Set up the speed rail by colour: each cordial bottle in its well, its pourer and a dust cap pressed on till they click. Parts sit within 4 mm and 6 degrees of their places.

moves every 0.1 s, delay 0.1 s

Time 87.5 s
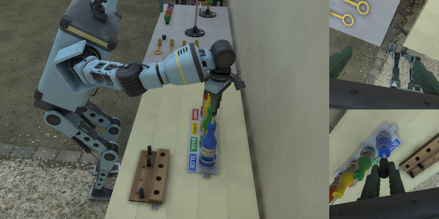C539 R546660453500600500440500420016e474632458 L496644663499600500505500400110e428596698

R498515500
R499515500
R500514500
R500514500
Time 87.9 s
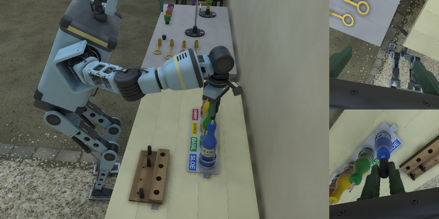C539 R546666453500600500440500420016e472635455 L496644663499600500505500400110e428596698

R500513500
R500513500
R500514500
R500514500
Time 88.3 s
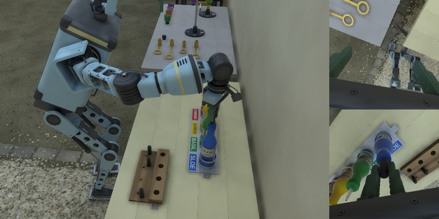C539 R546672453501600500440500420016e471638453 L496644663499600500505500400110e428596698

R499513500
R500516499
hold
hold
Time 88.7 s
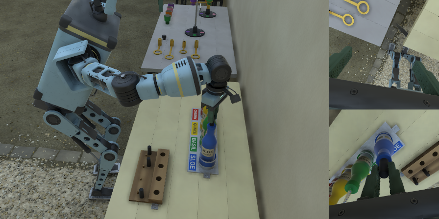C539 R545673453502600500439501420016e471639453 L496644663499600500505500400110e428596698

hold
R500508499
R500501499500500502518
R501500498
R500500499
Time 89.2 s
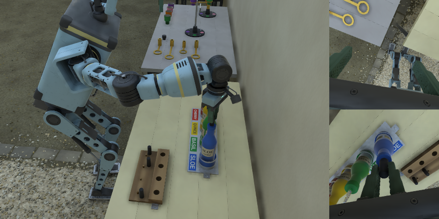C539 R546673453500600500440500420024e472639453 L496644663499600500505500400110e428596698

hold
hold
hold
hold
